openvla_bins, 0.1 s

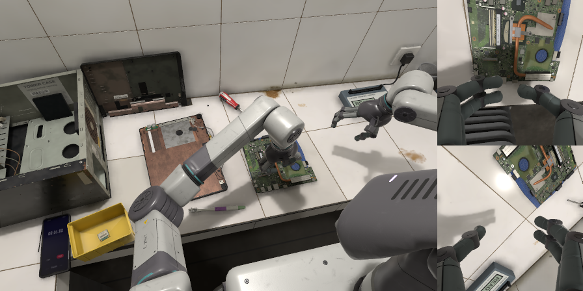R 415 -51 922, -31 38 87, -83 -55 -6, 73, tips 0 -46 145, 12 44 147, -12 44 147. L 191 68 904, 12 49 86, 97 -25 1, 19, tips 0 19 130, 12 -18 131, -12 -17 131. Camera 892, 1 -54 -84

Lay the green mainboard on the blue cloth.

128 128 128 128 128 128 147 128 128 128 128 128 128 128 128 128 127 128 123 128 128 128 39 128 128 128 128 128 128 128 128 128
